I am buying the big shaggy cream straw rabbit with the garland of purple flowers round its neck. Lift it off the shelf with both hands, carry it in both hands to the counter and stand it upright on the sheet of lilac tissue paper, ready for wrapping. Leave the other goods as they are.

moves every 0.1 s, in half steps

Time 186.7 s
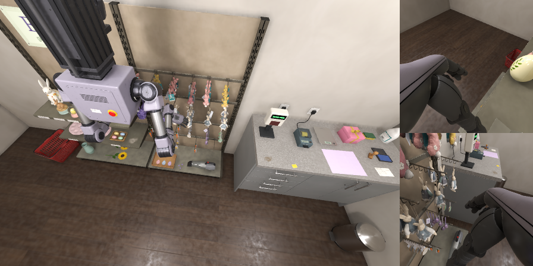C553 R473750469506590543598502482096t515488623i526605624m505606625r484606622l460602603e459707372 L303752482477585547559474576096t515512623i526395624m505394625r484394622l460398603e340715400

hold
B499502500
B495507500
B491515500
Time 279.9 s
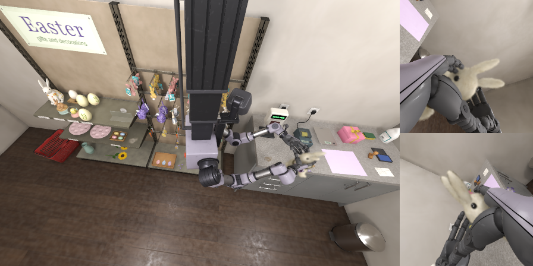C553 R683723377527490596594523476096t514496624i530643597m505654602r480646596l456622586e579771346 L683724385495491401403477507096t515512623i528380614m505373621r485408621l458386594e586757428

Lr499491497 B507499500
Rt500499500 Lr499491499 B507500501
Rt500501500 Lr500497502 B506499501
Lr500505504 B505499501
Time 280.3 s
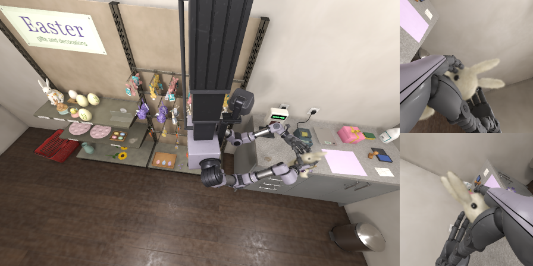C553 R686723377527490596594523476096t514496624i530643597m505654602r480647596l456622585e582771346 L686724385495491401403477507096t515512623i528380614m505373621r485404620l458386594e589757428

Lr501508504 B505499500
Lr501508504 B505500500
Rt500499500 B504500500
Lr500499501 B503499501
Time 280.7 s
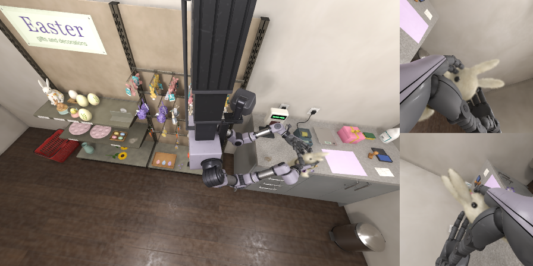C553 R688723377527490596594523476096t514496625i530643597m505654602r480646596l456622586e584771346 L688724385495491401403477507096t515512623i528380614m505374622r486413625l458386594e591757428

Lr499491497 B503499501
Rt500501500 Lr499492496
Lr499492496 B501500500
Rt500501500 Lr499492496
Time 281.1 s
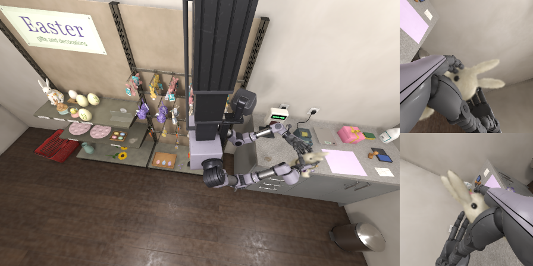C553 R689723377527490596594523476096t514496625i530643597m505654602r480646596l456622586e585771346 L689724385495491401403477507096t515512623i528380614m505374621r485408621l458386594e591757428

Rt500499500 Lr499490496 B503500500
Lr499490499 B513498501
Lr500496502 B529496502
Rt500501500 Lr501505504 B543494504
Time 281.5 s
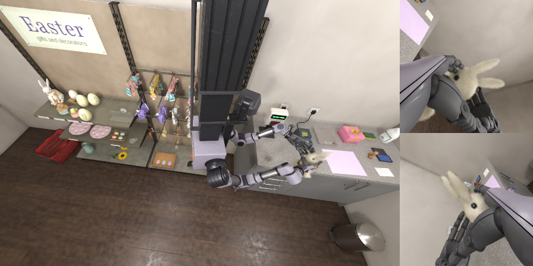C553 R696723377527490596594524476096t514495625i530643597m505654601r480647596l456622585e591771346 L697725385496491400403476506096t515512623i528380614m505373621r485404620l458386594e597757428

Lr501508504 B550493505
Lr501508504 B552493505
Rt500499500 Lr501506503 B546494504
Lr500500501 B535495503
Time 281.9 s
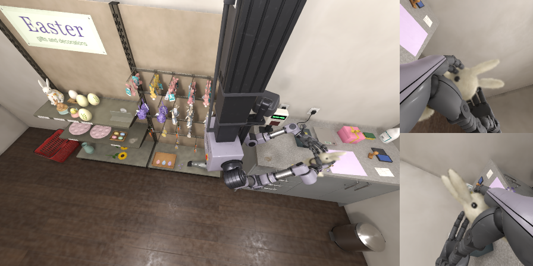C553 R719722378525490596595523478096t514496625i530643597m505654601r480646596l456622585e613771346 L719724386497491400403477505096t515512623i528380614m505375622r486413625l458386594e618757427

Lr499493498 B518498502
Rt500501500 Lr499492496
Lr499492496
Lr499493496 B499500500
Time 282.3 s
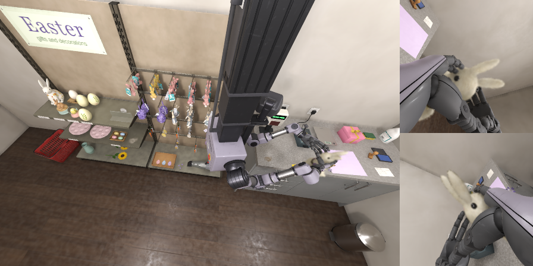C553 R720723379525490596595524478096t514497625i530643597m505654601r480646596l456622586e618771346 L721724387497491400403477505096t515512623i528380614m505374621r485408621l458386594e623757428

Rt500499500 Lr499491496 B502499500
Lr499491498 B503499500
Rt500499500 Lr500494501 B504499500
Rt500501500 Lr500504504 B504500501
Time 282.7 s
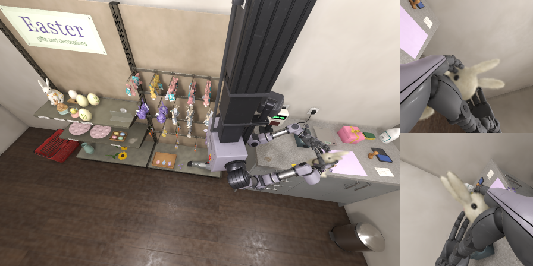C553 R722723378525490596595523478096t514496625i530643597m505654601r480647596l456622585e619771345 L722724386497491400403477505096t515512623i528380614m505373621r485404619l458386594e624757427

Lr501507504 B505500501
Lr501508504 B505499500
Rt500499500 Lr501506503 B506499500
Lr500502502 B506499501
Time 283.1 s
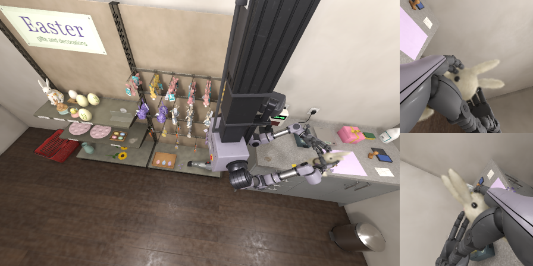C553 R724723379525490596595523478096t514496625i530643597m505654602r480646596l456622586e621771346 L724724386497491400403477505096t515512623i528380614m505375622r486413624l458386594e626757427

Rt500499500 Lr500495499 B507499501
Rt500501500 Lr499491496 B507499501
Lr499492496 B507499500
Lr499493496 B508499500
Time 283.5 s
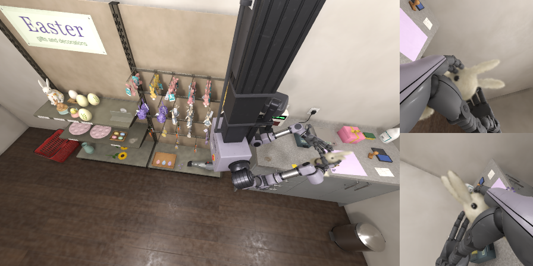C553 R728723379524490596595523478096t514497625i530643597m505654601r480646596l456622586e624771345 L728724387497491400403477505096t515512623i528380614m505374621r485408621l458386594e629757427

Rt500499500 Lr499491496 B508499501
Lr499491498 B509499501
Rt500499500 Lr499493501 B509499501
Rt500501500 Lr500502503 B509498501
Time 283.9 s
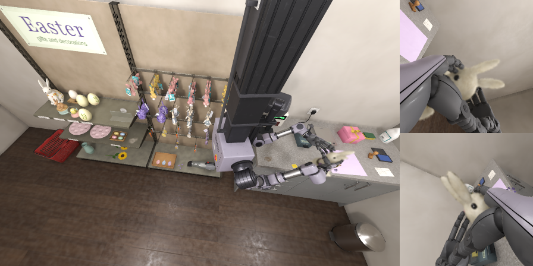C553 R732723379524490596595523479096t514496625i530643597m505654601r480647596l456622585e628771346 L732724387498491400403477504096t515512623i528380614m505373621r485403620l458386594e632757428

Lr501507504 B510498501
Lr501508504 B510499501
Rt500499500 Lr501507504 B510499501
Rt500499500 Lr500502502 B510499501
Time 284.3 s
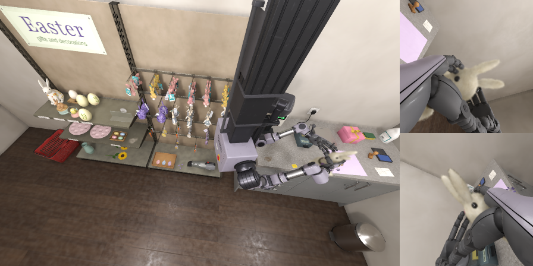C553 R736723380524490597595523479096t514496625i530643597m505654602r480647596l456622585e633771345 L736724388498491400403477504096t515512623i528380614m505375622r486413625l458386594e637757428

Lr500496499 B511498501
Rt500501500 Lr499492496 B511498501
B511498501
Lr499493496 B511499501
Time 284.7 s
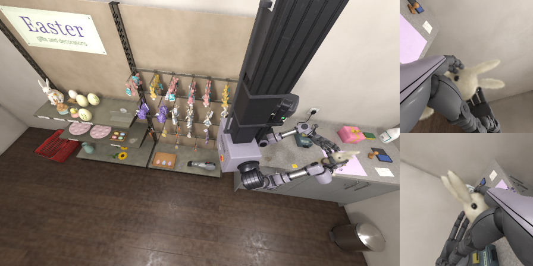C553 R741723380524490597595523479096t514497625i530643597m505654602r480646596l456622586e638771345 L741724388498491400403477504096t515512623i528380614m505374621r485408621l458386594e641757427

Rt500499500 Lr499491496 B511499501
Lr499490497 B510499501
Rt500499500 Lr499492500 B510498501
Rt500501500 Lr500499503 B511498501
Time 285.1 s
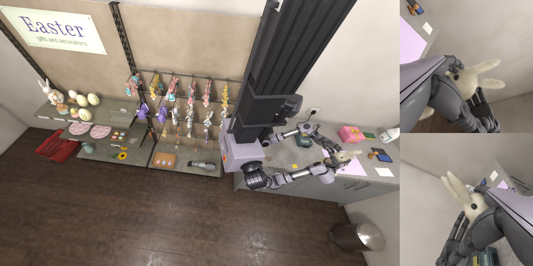C553 R745723380523490597595523480096t514496625i530643597m505654602r480647596l456622586e642771345 L745724388498491400403477503096t515512623i528380614m505373621r485403619l458386594e646757428

Lr501507504 B511498501
Lr501508504 B511499501
Rt500499500 Lr501508504 B510499501
Lr500503502 B510499501
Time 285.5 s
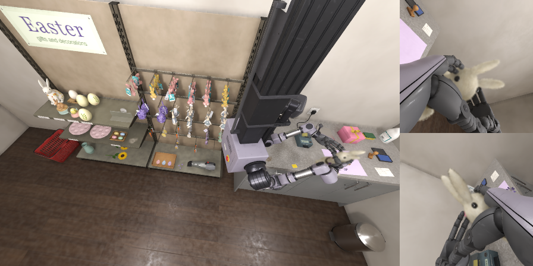C553 R750723381523490597595523480096t514496625i530643597m505654602r480646596l456622586e647771346 L750724389499491400403477503096t515512623i528380614m505375622r486413625l458386594e650757428

Rt500499500 Lr500497500 B510498501
Rt500501500 Lr499491496 B509498501
Lr499492496 B509499501
Lr499493496 B509499501
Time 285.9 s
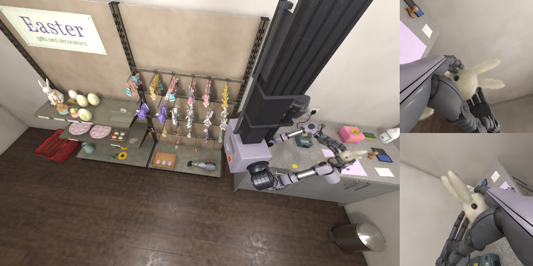C553 R754723381523490597595523480096t514497625i530643597m505654601r480646596l456622586e652771346 L754724389499491400403477503096t515512623i528380614m505374621r485408621l458386594e655757428

Lr499491496 B508499501
Rt500499500 Lr499490497 B507499501
Lr499492500 B507499500
Lr500499503 B507499500
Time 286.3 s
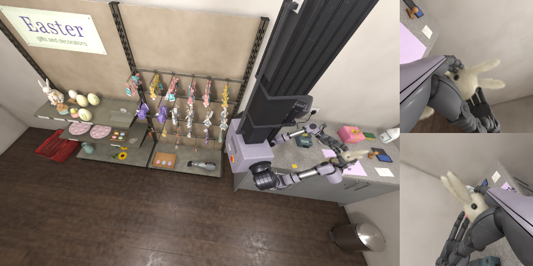C553 R757723381523490597595523480096t514496625i530643597m505654601r480647596l456622585e655771346 L757724389499491400403477503096t515512623i528380614m505373621r485403619l458386594e658757428

Rt500501500 Lr501507504 B507499501
Lr501508504 B506499501
Rt500501500 Lr501508504 B505499500
Rt500499500 Lr500503502 B505500500
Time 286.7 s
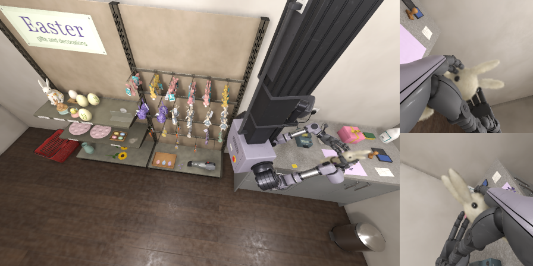C553 R760723381522490597595523481096t514497625i530643597m505654602r480646596l456622586e658771346 L760724389499491400403477503096t515512623i528380614m505375622r486413625l458386594e660757428

Lr500497500 B505500501
Lr499491496 B504499501
Rt500501500 Lr499492496 B503499500
Lr499493496
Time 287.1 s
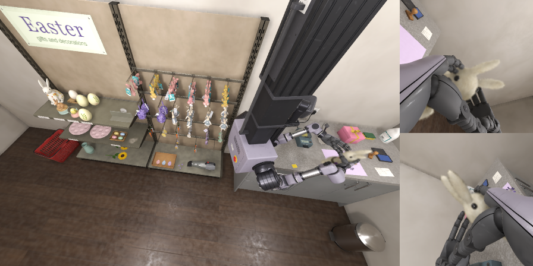C553 R762723381522490597595523481096t514497625i530643597m505654601r480646596l456622586e660771346 L762724389500491400403477502096t515512623i528380614m505374621r485408621l458386594e662757428

Rt500501500 Lr499491496 B501500500
Rt500499500 Lr499490497
Lr499491500 B501500500
Lr500499503 B507499501
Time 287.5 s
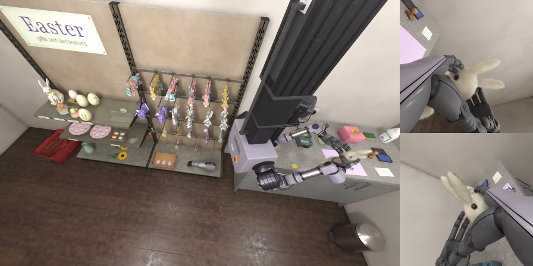C553 R762723381522490597595523481096t514496625i530643597m505654601r480647596l456622585e660771346 L762724389500491400403477502096t515512623i528380614m505373621r485403619l458386594e662757428

Rt500501500 Lr501507504 B518497502
Lr501508504 B532496503
Rt500501500 Lr501508504 B545494504
Lr500504502 B554493505
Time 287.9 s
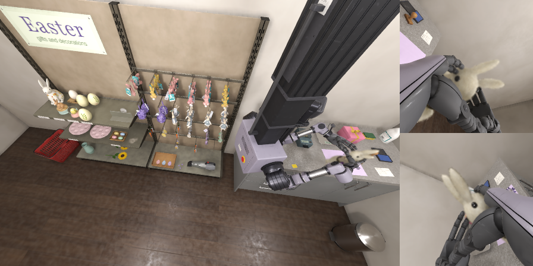C553 R778723383521490597595524482096t514497625i530643597m505654602r480647596l456622586e673771346 L777724391501491400403477501096t515512623i528380614m505375622r486413625l458386594e675757428

Rt500499500 Lr500498500 B558492505
Lr499491496 B557492505
Lr499492496 B552493505
Rt500501500 Lr499492496 B544494505
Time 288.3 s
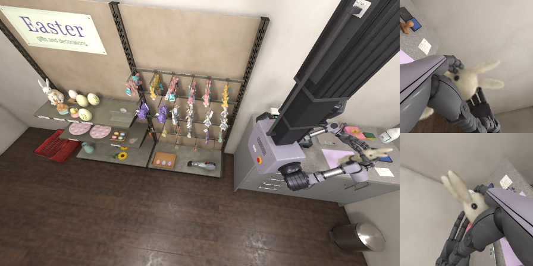C553 R802723385520490597596523483096t514496625i530643597m505654601r480646596l456622586e698771347 L802724393502491400403477500096t515512623i528380614m505374621r485408621l458386594e699757429

Rt500501500 Lr499491496 B533496503
Lr499490497 B518498502
Rt500499500 Lr499492500
Lr500500503
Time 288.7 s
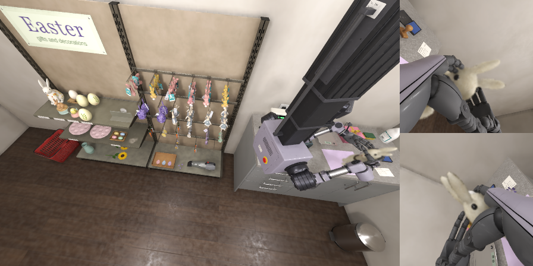C553 R809723386519490598596523484096t514497625i530643597m505654601r480647596l456622586e708771347 L809724394503491400403477499096t515512623i528380614m505373621r485403619l458386594e708757430

Lr501507504
Rt500501500 Lr501508504
Lr501508504
Rt500501500 Lr500503502
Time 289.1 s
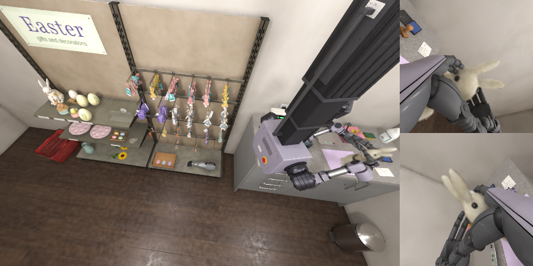C553 R808723386519490598596523484096t514497625i530643597m505654602r480647596l456622586e708771347 L808724394503491400403477499096t515512623i528380614m505375622r486413624l458386594e708757430

Rt500499500 Lr500497500
Lr499491496
Lr499492496
Rt500501500 Lr499493496
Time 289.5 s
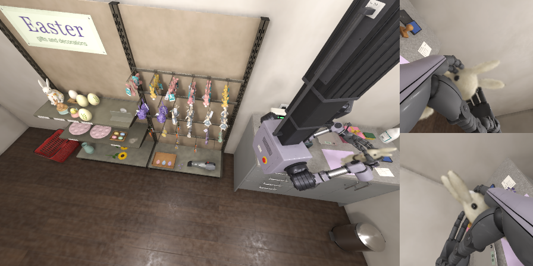C553 R809723386519490598596523484096t514496625i530643597m505654601r480646596l456622586e708771347 L808724394503491400403477499096t515512623i528380614m505374622r485408621l458386594e708757430

Lr499491496
R502498504t500501500 L500500496500502500500r499490497
R503500508506498501500t500499500 L504498496502502500500r499492500
R505500511508496501500 L506498499504502500500r500500503
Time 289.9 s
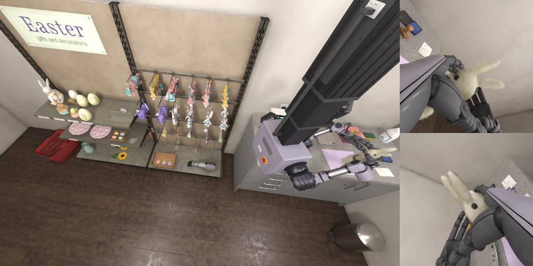C553 R809723387519489597596524484096t514497625i530643597m505654601r480647595l456622585e708771348 L809724394503492400403477499096t515512623i528380614m505373621r485403618l458386594e708757430

R505502511510494501500 L508500499506502501500r501507504
R507500511512494499500t500501500 L508500499506502501500r501508504
R509502511514496500500 L508502499506502501500r501508504
R509504513514496500500 L510504501508504501500r500503503
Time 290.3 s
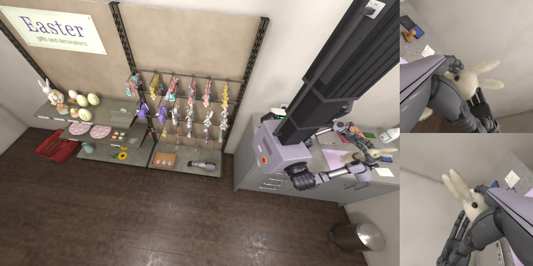C553 R811724388518481597596525487096t514497625i530643597m505655601r480647595l456622585e708771347 L811724396503499400403477497096t515512623i528380614m505374622r486414624l458386594e710755430

R510506515516494502500t500499500 L512504501510504501500r500496500
R512506515516494500500 L514504504510502501500r499489497
R516512518518496500500t500499500 L516508504512502503500r499492496
R516518518520498500500t500501500 L518514504514504504500r499492496
